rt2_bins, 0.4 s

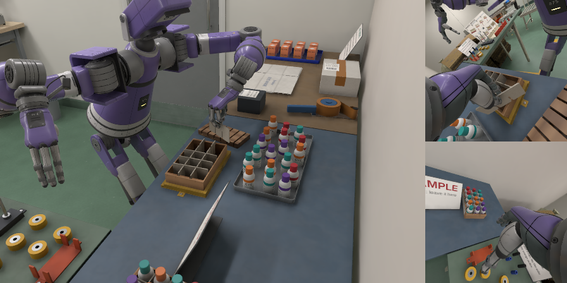R 330 -540 274, 0 0 -100, 86 -50 0, 96, tips 15 -12 123, 21 106 124, 4 106 125, -13 107 122. L 382 49 133, 2 -5 -100, 33 94 -4, 0, tips 15 -39 124, 23 -53 125, 6 -53 125, -10 -42 56. Base. Camera 1017 -839 741, -51 68 -53, 81 59 -2

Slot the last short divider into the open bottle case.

0 128 128 128 128 128 128 0 128 128 128 128 128 128 128 128 128 128 128 128 124 111 131 124 128 188 255 128 128 128 128 128 128 128 128 128 128 128 128 128 128 128
